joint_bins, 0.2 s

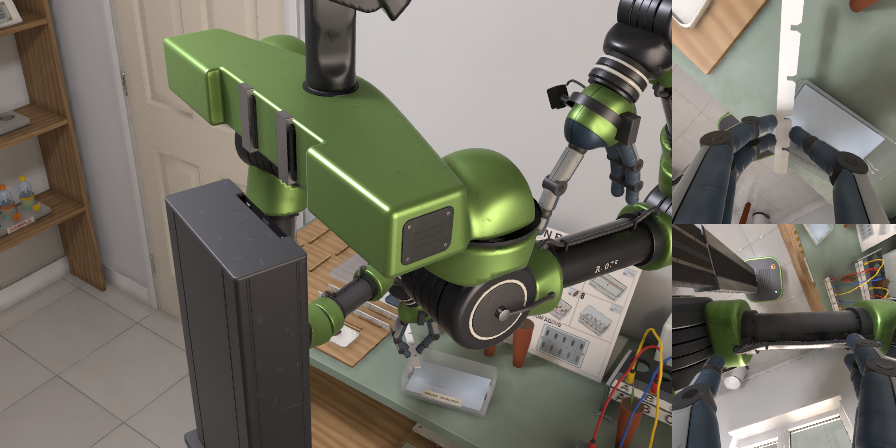R joints 4 80 131 3 109 -2, 244 -237 1645, 0 0 -100, 100 0 0, 126, tips 0 -75 146, 12 74 147, -12 74 147. L joints 18 -12 102 28 -64 128, 422 285 945, -3 3 -100, 89 -46 -4, 12, tips 0 14 145, 12 -15 146, -12 -14 147. Torso joints 842. Base. Camera -432 -760 2128, 45 72 -54, 85 -53 0

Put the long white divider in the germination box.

128 128 128 128 128 128 255 128 128 128 128 128 128 128 128 128 113 135 121 138 109 98 0 128 128 128 128 128 128 128 128 128 128 128 128 128
